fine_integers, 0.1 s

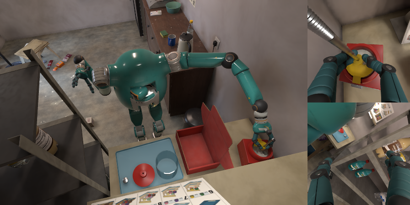R 1 -374 301, 97 5 -23, 22 -47 86, 126, tips 0 -75 146, 12 74 147, -12 74 147. L 640 560 184, 68 1 -74, -22 -95 -22, 14, tips 0 16 145, 12 -10 144, -12 -19 147. Base. Camera 849 -73 1132, -58 11 -81, 26 97 -6
131,-37446,30110,17545,11026,14340,12610,0,-7492,14557,1152,7368,14672,-1152,7367,14672,63952,55970,18434,-27811,4342,-10779,1353,0,1605,14544,1151,-1039,14446,-1152,-1877,14669,0,0,0

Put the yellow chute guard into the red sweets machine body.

127,-37451,30111,17545,11025,14340,12610,0,-7487,14559,1151,7360,14675,-1152,7360,14675,63950,55958,17652,-27814,4434,-10791,41,0,1005,14345,1151,-1005,14432,-1152,-992,14396,-21,-13,2
